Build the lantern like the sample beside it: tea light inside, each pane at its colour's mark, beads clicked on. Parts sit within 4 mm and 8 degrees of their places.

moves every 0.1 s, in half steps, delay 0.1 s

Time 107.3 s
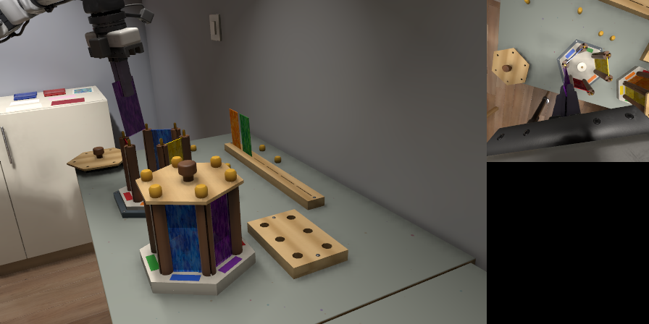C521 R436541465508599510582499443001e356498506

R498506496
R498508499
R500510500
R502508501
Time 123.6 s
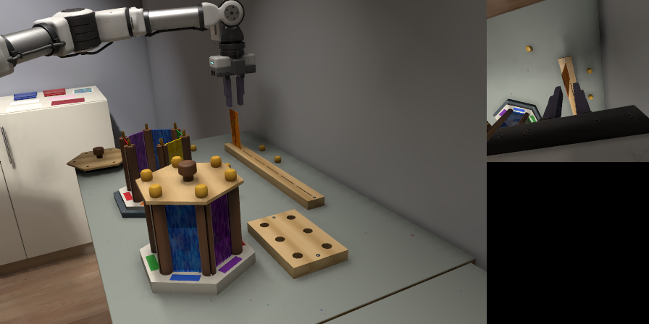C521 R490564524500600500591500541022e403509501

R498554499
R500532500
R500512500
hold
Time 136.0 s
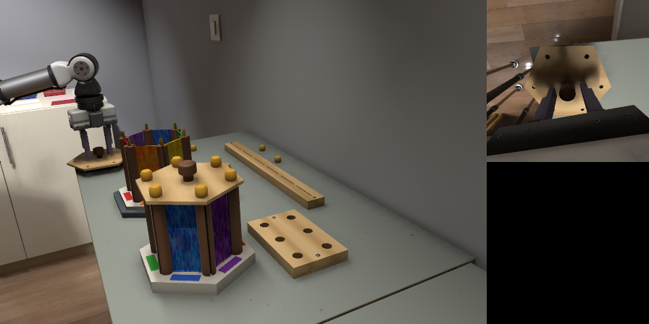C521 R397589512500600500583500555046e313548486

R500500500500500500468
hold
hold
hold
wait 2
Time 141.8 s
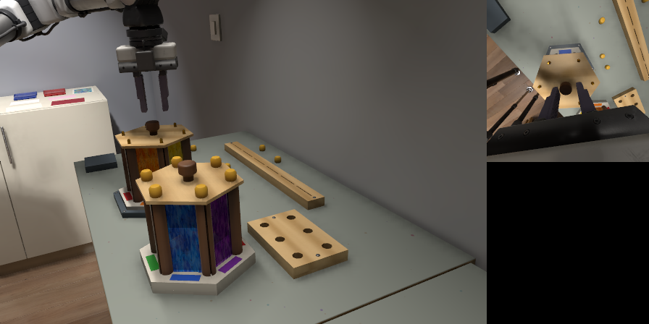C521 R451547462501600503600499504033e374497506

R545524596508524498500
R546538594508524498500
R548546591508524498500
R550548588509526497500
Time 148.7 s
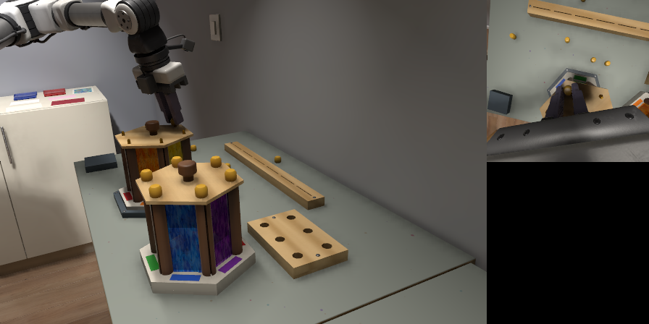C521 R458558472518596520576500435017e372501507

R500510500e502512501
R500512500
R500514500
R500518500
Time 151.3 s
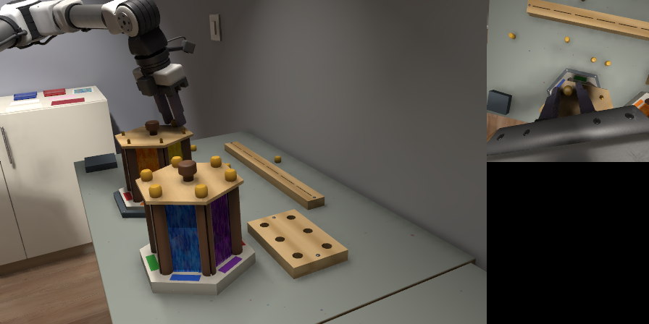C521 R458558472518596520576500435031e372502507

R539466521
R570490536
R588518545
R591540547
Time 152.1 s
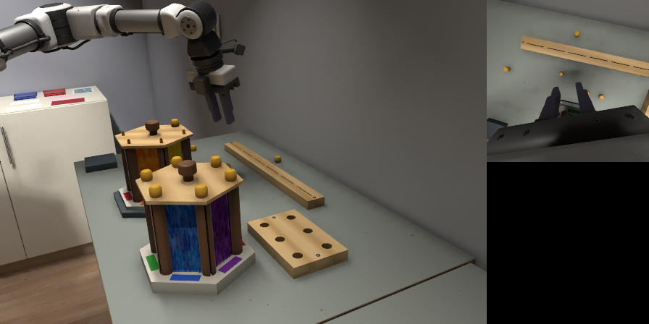C521 R487564486517597520576500435031e391506505

R588556545
R588558545500502500500
R585564546
R577566543
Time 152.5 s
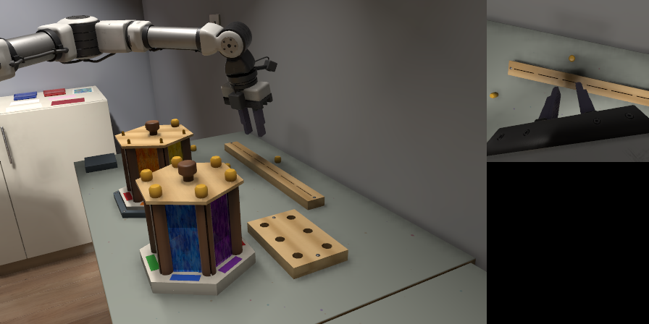C521 R505575496517597519576500435031e405513501

R558566533
R535558523
R517538514
hold
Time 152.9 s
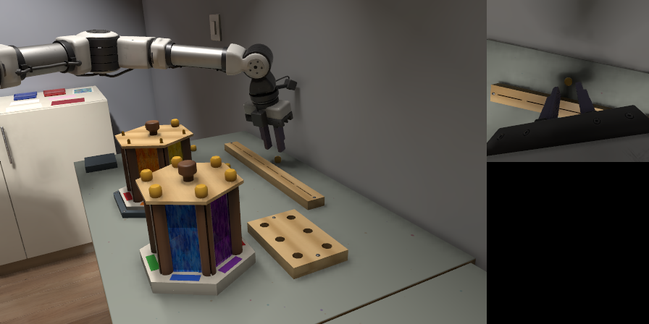C521 R515588502517597519576500435031e416521495

hold
hold
R502514501502498501500
R505526503
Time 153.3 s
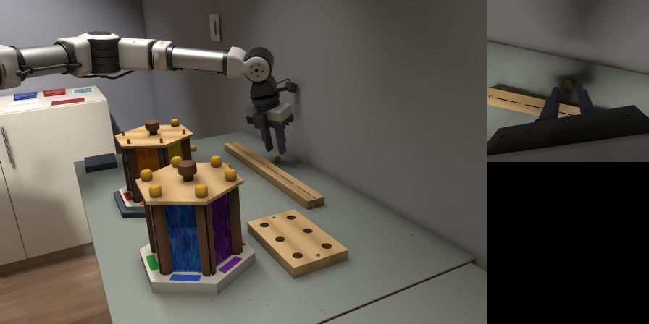C521 R516589503517597520576500435031e417522494

R505532503
R504528505
R502516504
R502506501
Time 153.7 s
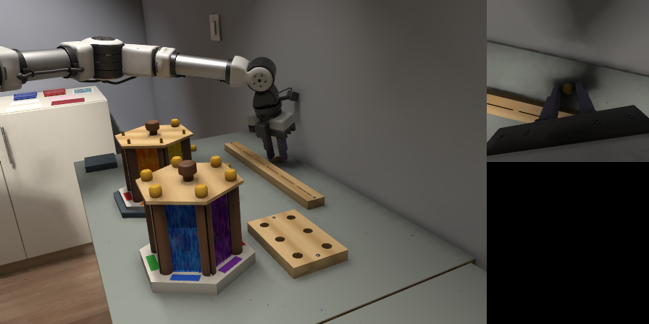C521 R516595503516597520577500436031e418525493

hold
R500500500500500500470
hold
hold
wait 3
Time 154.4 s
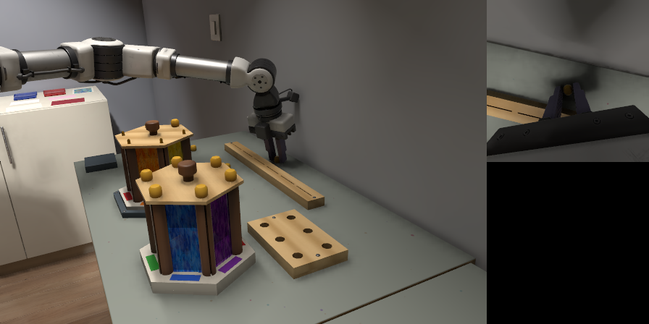C521 R517595503516597520576500436017e418525493

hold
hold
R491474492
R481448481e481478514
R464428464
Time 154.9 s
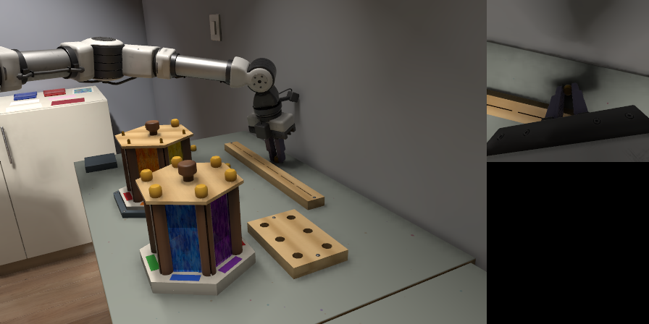C521 R515592502516597520576500436016e416523495

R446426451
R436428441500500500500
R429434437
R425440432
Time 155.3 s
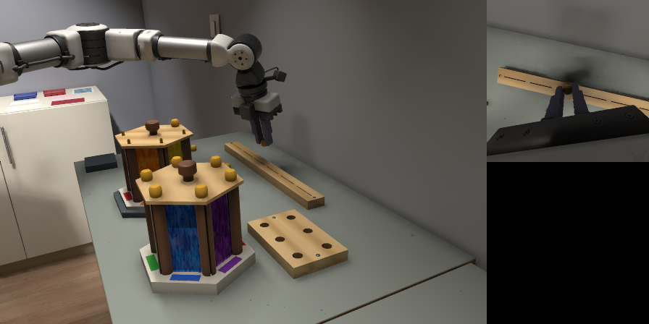C521 R506578494517596521576500435018e409516499

R423444431
R423446431
R423446431e457468510
R423446431e461470508
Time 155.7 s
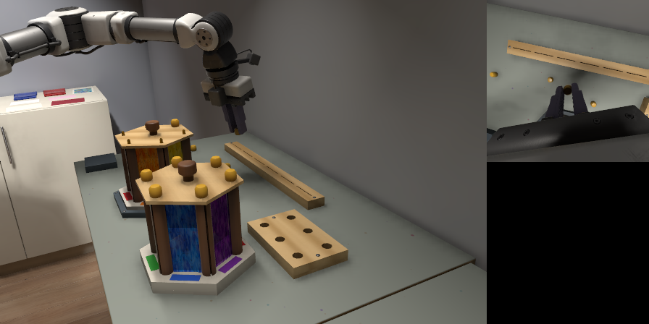C521 R489565478517596521576500435016e396506503

R423446431
R423448431
R425456432
R439486444
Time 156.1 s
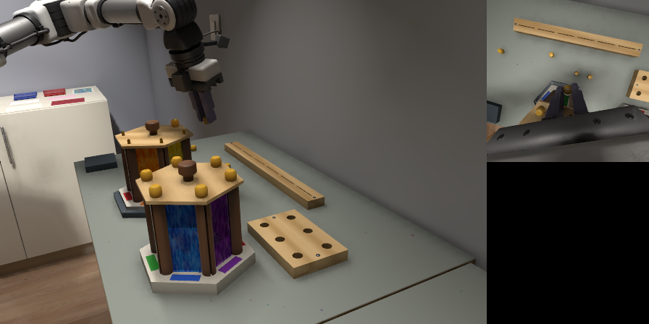C521 R473554464517596521576500435016e389499504

R457512460
R478518479
hold
R498502499
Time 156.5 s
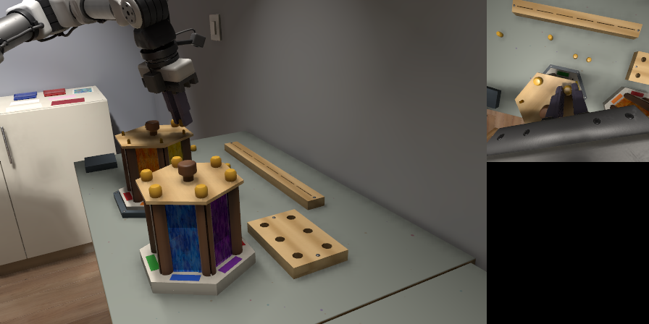C521 R465555457517596521576501435016e388498504

hold
hold
R502504501
R502508501
R503508499
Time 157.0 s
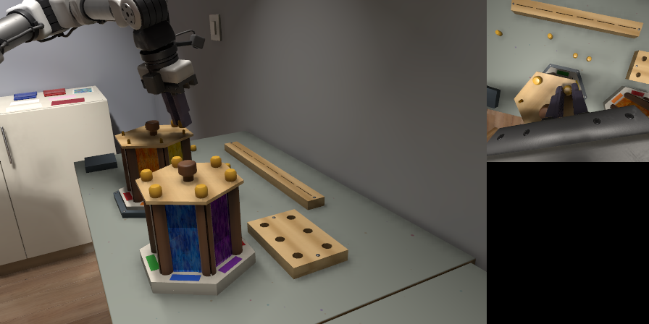C521 R465556457517596521576501435016e388499504

R501508498
R500508500
R499508502
hold
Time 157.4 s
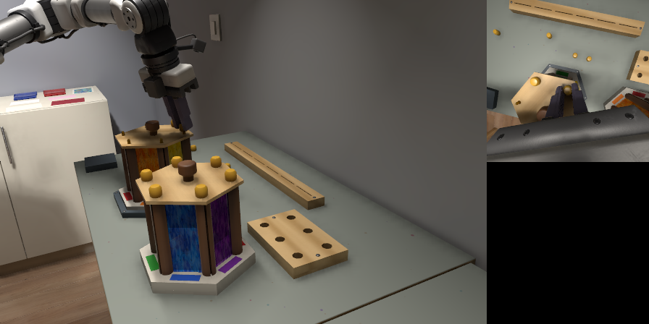C521 R465557457517596520576501435016e388499504

R500502500
hold
hold
R500502500
R500506500
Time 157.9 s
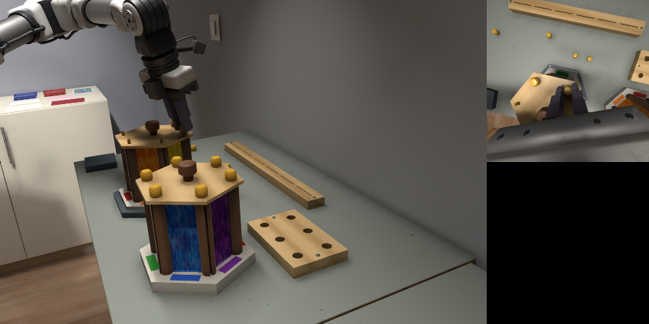C521 R465558457517596521576500435016e388500504

R500510500
R500510500
R500514500
R500520500
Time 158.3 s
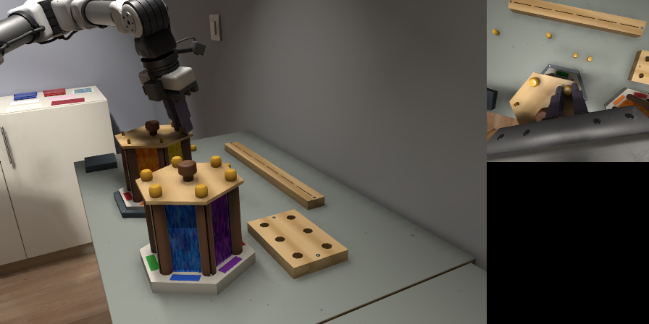C521 R465559457517596521576500435016e388500504

R500524500
R500526500
R502502501499500502500
hold
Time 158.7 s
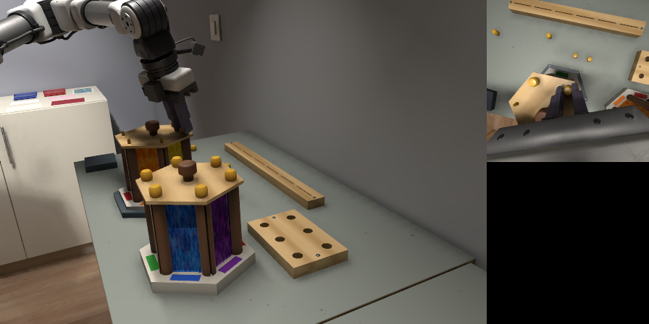C521 R465559457518596521576500435016e389500504

hold
R498502499
hold
hold
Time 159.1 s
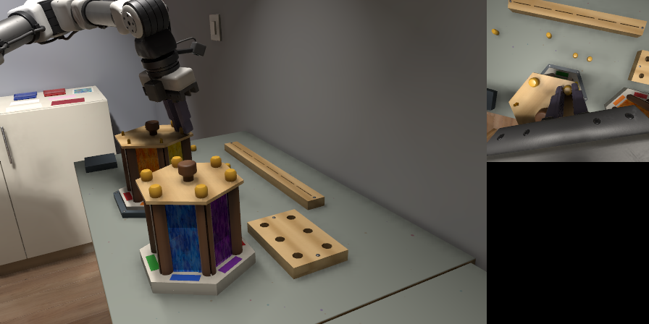C521 R465559457517596521576500436016e388500504

R500502500500500500514
hold
hold
hold
hold
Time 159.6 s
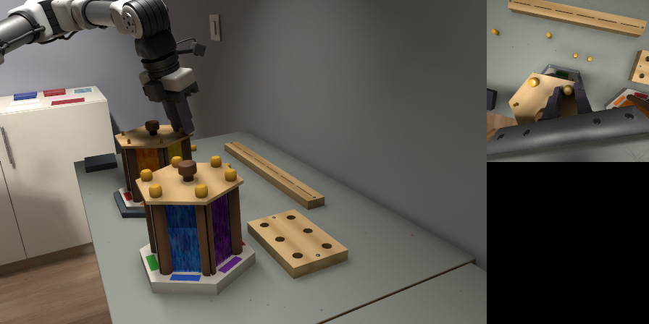C521 R465559457517596521576501436030e388500504

hold
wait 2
R499480502498498499500
R497460508497496501503
R495456537496490502500
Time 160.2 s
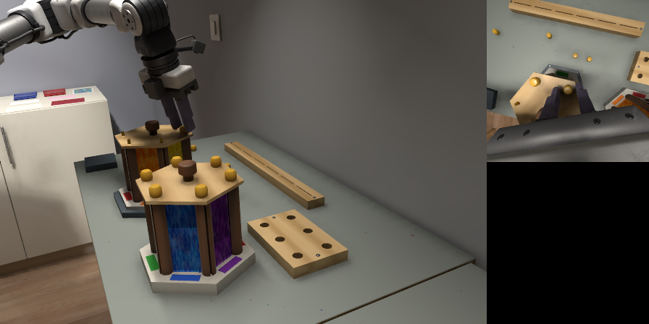C521 R465557457517596520577500436030e388499504

R493468569493482503500
R492490593492476502500
R491512602491476503500
R491528602491476503500
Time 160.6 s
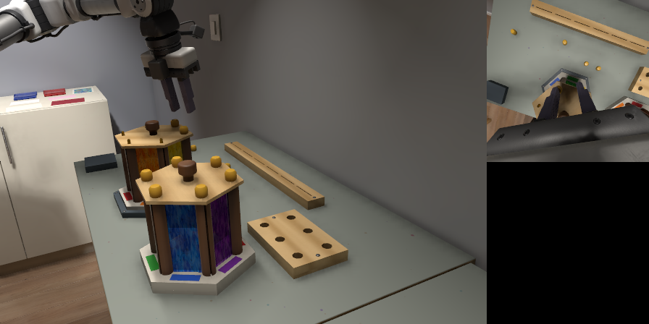C521 R463552474512598517586498448033e377500506

R489532601492476502500
R489534601493476503500
R491534599493478503500
R491536599493478503500
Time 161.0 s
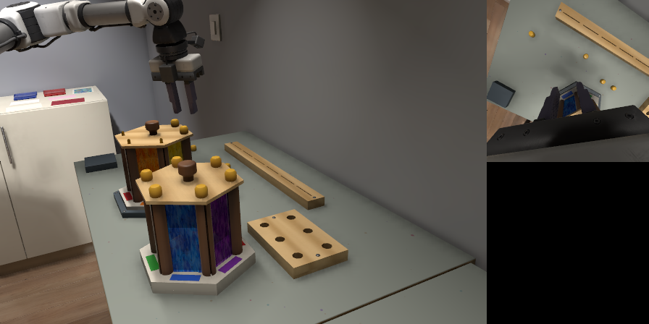C521 R461559495508599512593497464033e370505508

R489536598493476503500
R490538596491476503500
R491542594492476502500
R490550592493476503500
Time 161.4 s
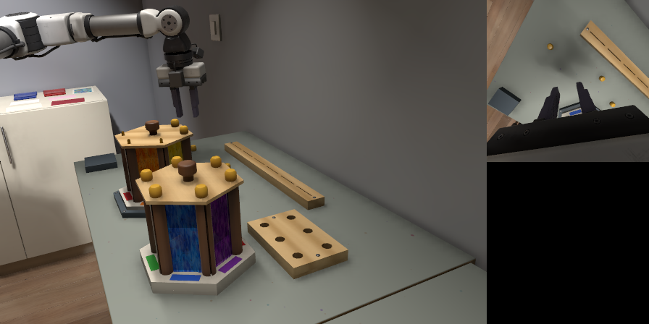C521 R459566513504600507598498478033e368509509

R491556587493476503500
R493566577493476503500
R494574565493478503500e515550503
R496572543494482501500
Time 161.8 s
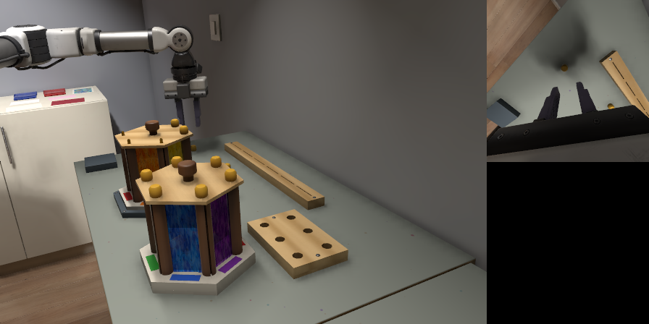C521 R458580531501600501600499497033e370519509

R499562521496488502500
R501536506499494502500
R502512501
hold
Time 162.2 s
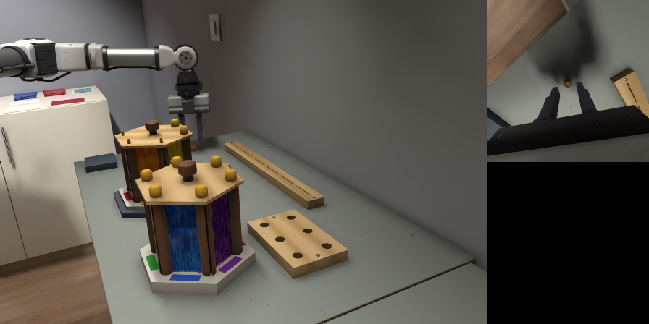C521 R458589534500600499600500503033e372524509

hold
R500514500
R499528502
R499536502
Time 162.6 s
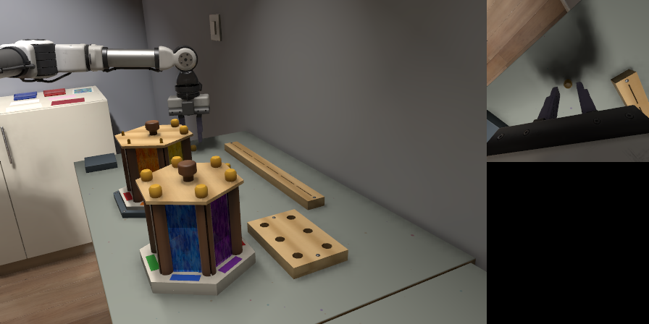C521 R457591534500600499600500503033e372524509

R500530500501500498500
R500518500
hold
R500502500
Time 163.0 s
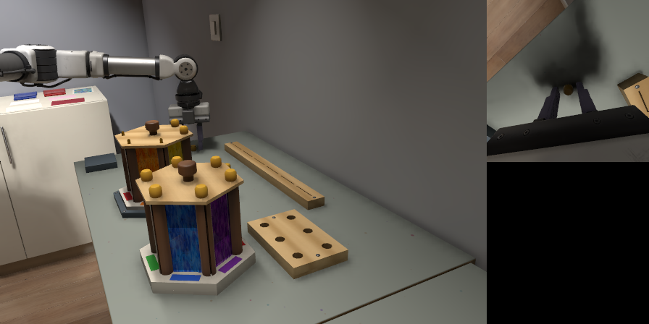C521 R457596535501600500600499503033e372527509

R501500498500500500467
hold
R500500500
hold
hold
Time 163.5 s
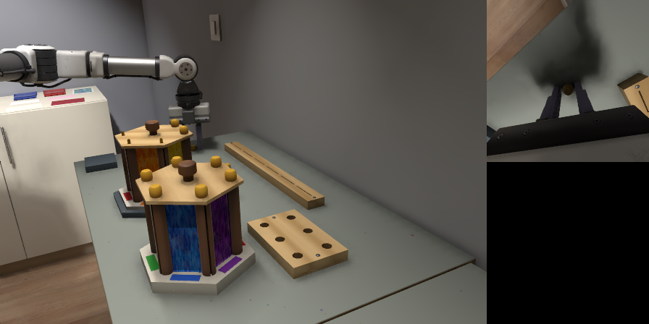C521 R457596534501600500600499503021e372527509

hold
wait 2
R499474494
R497448486
R491426466
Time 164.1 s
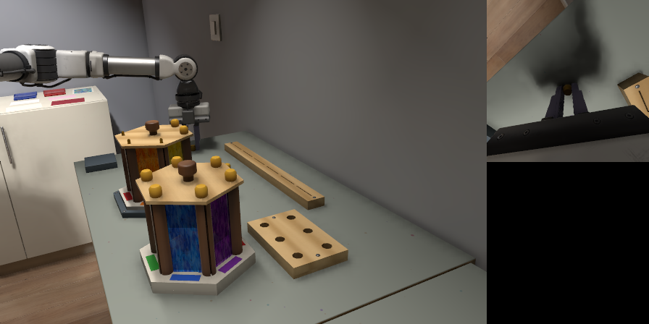C521 R457594534501600500600499503016e371527509

R485422442
R481426423
R480432413
R478440409
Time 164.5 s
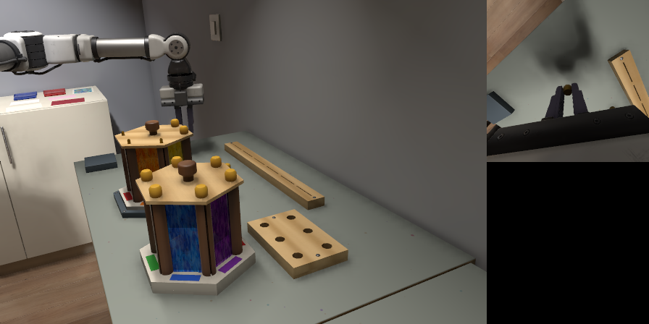C521 R455579524501600501600499503016e366518509

R477444407
R477444404
R477444404
R476446405
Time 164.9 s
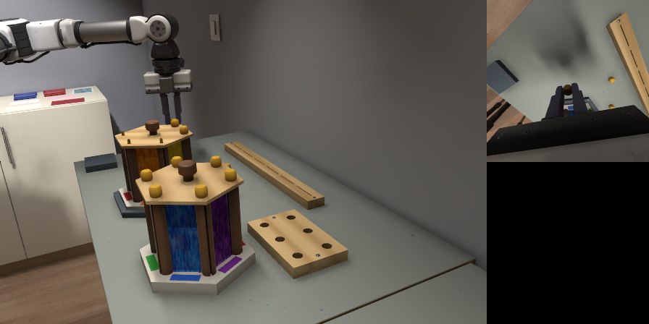C521 R450567504501600501600499503016e360511509

R477446407
R477448404
R478458405
R482486421
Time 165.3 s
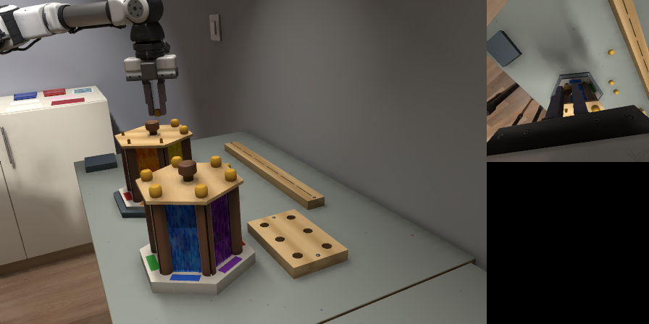C521 R445556485501600501600499503016e358504507

R487512446
R494518472
hold
hold
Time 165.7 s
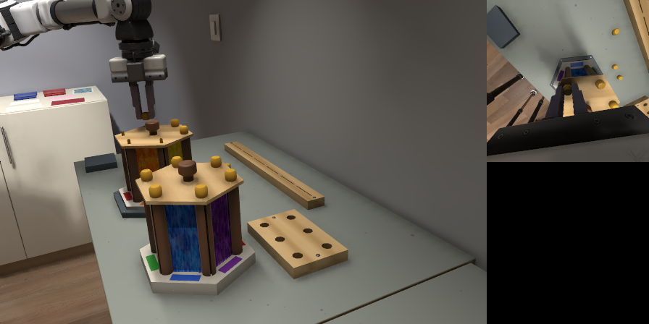C521 R442556473500600500600500503016e359503507

hold
R498502499
R498506499
R498508499
R500508500
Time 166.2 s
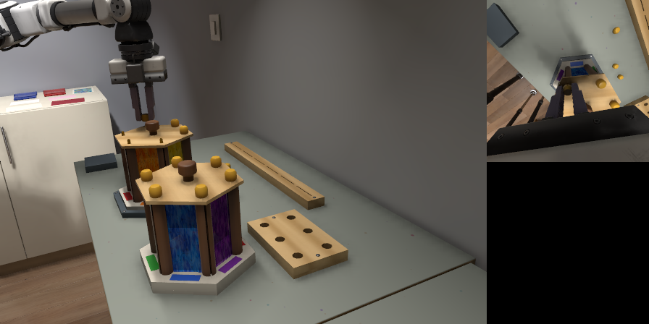C521 R442556472501600500600499503016e359503507

R500508500
R500508500
R498506499
hold
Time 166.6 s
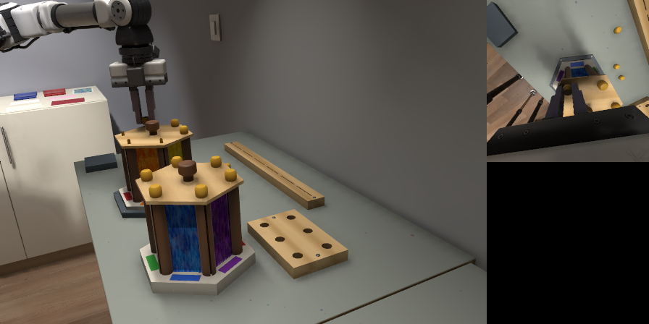C521 R442558472500600500600500503016e359504507

hold
hold
R502502501
R502506501
R500510500
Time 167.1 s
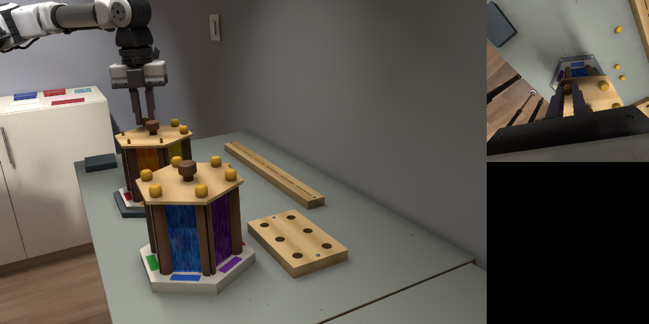C521 R442559472500600500600500503016e359504508

R498512499
R500512500
R500516500
R500520500
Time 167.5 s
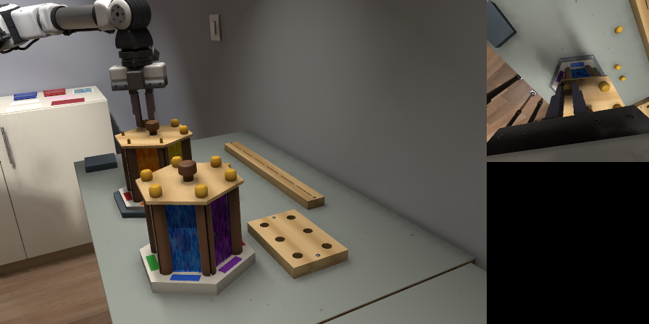C521 R442560472501600500600499503016e359505508

R500524500
R499526502
R502502501500500500500
hold
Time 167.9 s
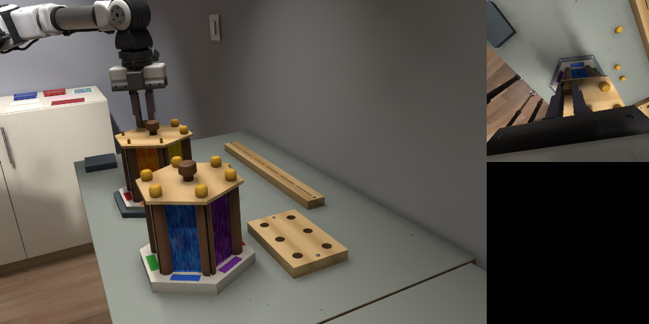C521 R442560472501600500600499503016e359505508

hold
hold
hold
hold
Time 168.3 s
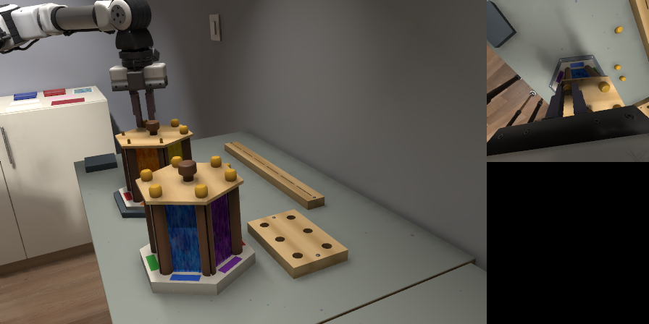C521 R442560472501600500600499503016e359505508

R500502500500500500514
hold
hold
hold
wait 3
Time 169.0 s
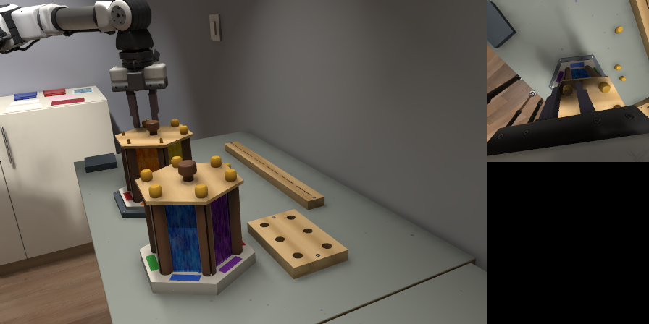C521 R442560472501600500600499503030e359505508

hold
R500476500
R507454504500502500500
R533454519500504500503
R563472531500508500500
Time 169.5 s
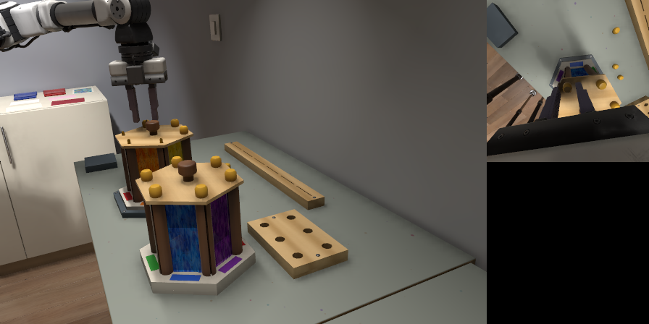C521 R442555473501600500600499502030e359503507

R583508542499510502500
R586540544502510501500
R584562543502510501503
R583570542500510500500
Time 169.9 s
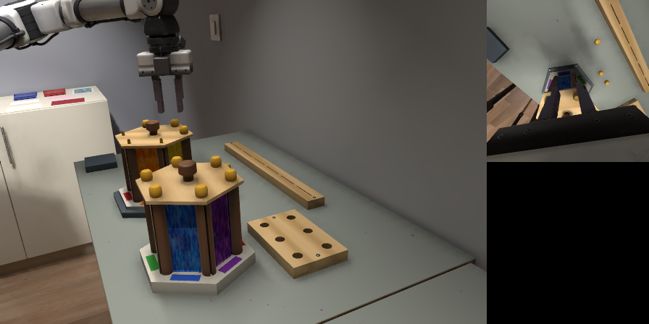C521 R457555480500600500600500496033e372504508

R579574540500510500500
R575578539501512498500
R570584536501512498500
R560588532501510498500
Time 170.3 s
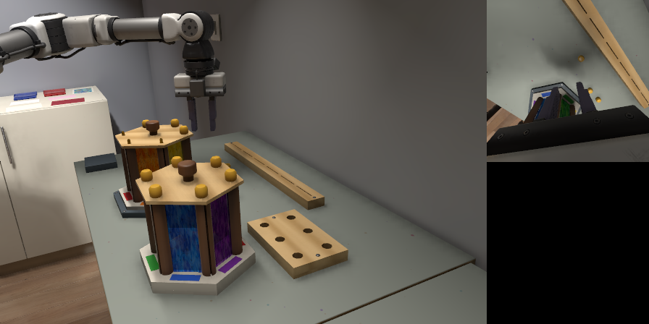C521 R474570489500600500599500489033e386512507

R541584522503508499500
R521572511503506499500
R509544504
hold
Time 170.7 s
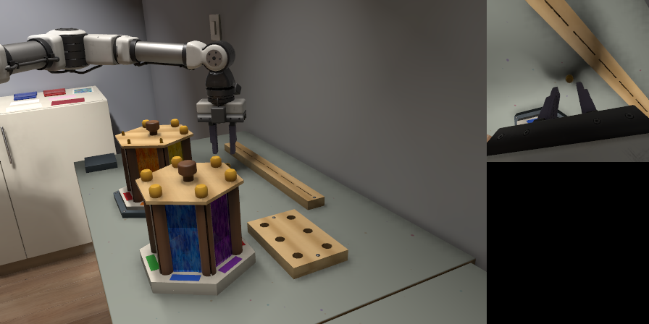C521 R483587494499600500599501483033e395520505

hold
hold
R501514503498500499500
R501528506
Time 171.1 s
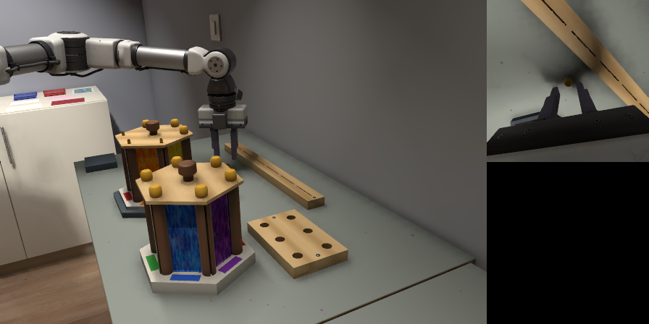C521 R483589494500600500598500483033e395521505

R501536506
R502532501
R501520498
hold
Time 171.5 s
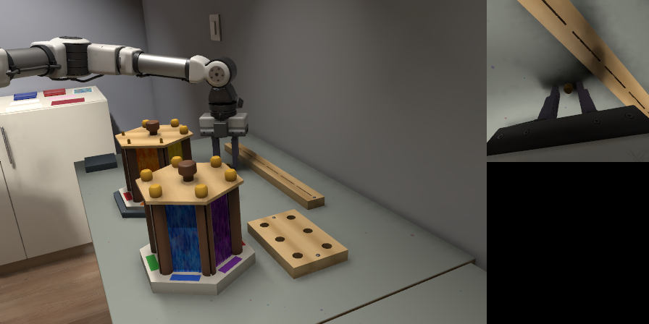C521 R484595494500600500598500483033e395525505

hold
R500500500500502500467
hold
R500500500500500500500
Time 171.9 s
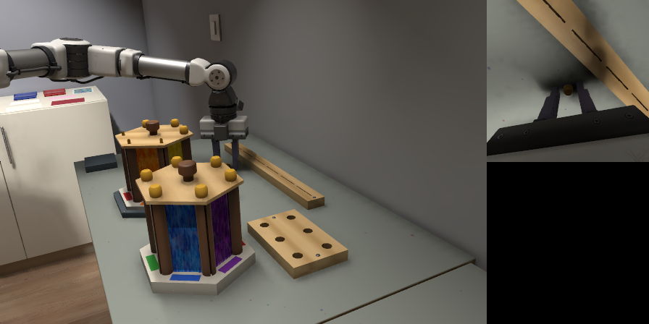C521 R484596494500600500598500482033e395525505

hold
hold
hold
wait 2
R500476500
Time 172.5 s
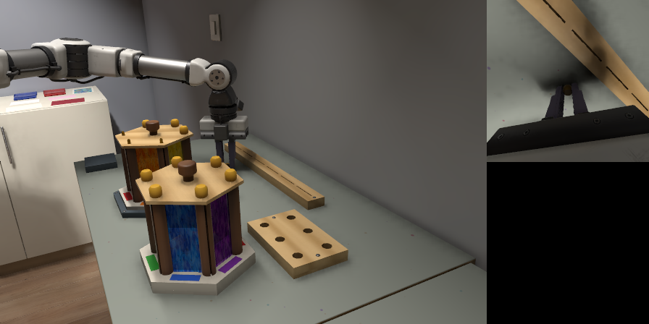C521 R484596494500600500598500482016e395525505

R498448499
R495418492
R491404485
R486400474
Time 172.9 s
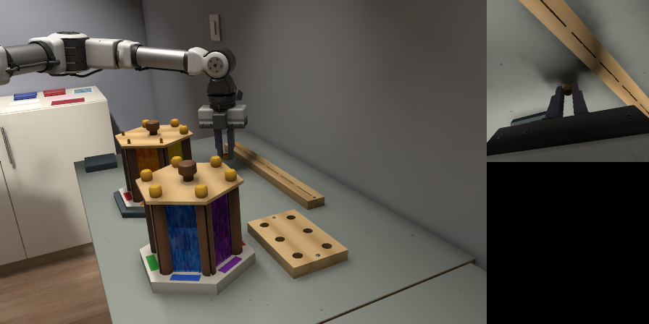C521 R483586494501600500598499482016e394520505

R480404465
R474412452
R469420442e483466501
R462432430e483472501
